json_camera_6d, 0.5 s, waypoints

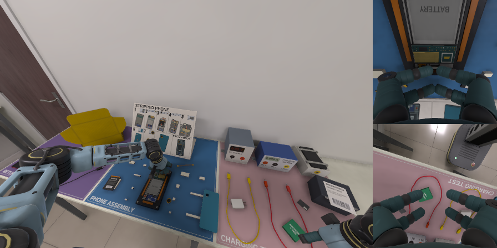R 389 369 366, 0 79 61, -100 4 -6, 35, tips 19 -26 110, 19 26 110, -19 26 111, -19 -26 110. L -137 258 698, 4 68 73, -97 -14 19, 4, tips 19 10 109, 19 -10 109, -19 -7 108, -19 7 108. Base. Camera 646, 0 -80 -61
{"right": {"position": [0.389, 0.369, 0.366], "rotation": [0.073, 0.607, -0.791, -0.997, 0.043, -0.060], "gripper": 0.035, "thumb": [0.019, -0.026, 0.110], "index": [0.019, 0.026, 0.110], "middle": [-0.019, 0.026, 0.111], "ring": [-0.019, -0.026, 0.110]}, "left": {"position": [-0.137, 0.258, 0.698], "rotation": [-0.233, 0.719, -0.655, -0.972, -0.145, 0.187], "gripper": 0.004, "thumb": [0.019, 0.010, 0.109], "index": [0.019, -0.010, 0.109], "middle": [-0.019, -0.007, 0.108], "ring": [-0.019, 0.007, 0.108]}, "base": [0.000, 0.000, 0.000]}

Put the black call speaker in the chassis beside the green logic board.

{"right": {"position": [0.389, 0.369, 0.366], "rotation": [0.073, 0.607, -0.791, -0.997, 0.043, -0.059], "gripper": 0.035, "thumb": [0.019, -0.026, 0.110], "index": [0.019, 0.025, 0.111], "middle": [-0.019, 0.026, 0.110], "ring": [-0.019, -0.025, 0.111]}, "left": {"position": [-0.137, 0.261, 0.700], "rotation": [-0.233, 0.719, -0.655, -0.972, -0.144, 0.188], "gripper": 0.000, "thumb": [0.019, 0.007, 0.108], "index": [0.019, -0.007, 0.107], "middle": [-0.019, -0.005, 0.108], "ring": [-0.019, 0.005, 0.108]}, "base": [0.000, 0.000, 0.000]}
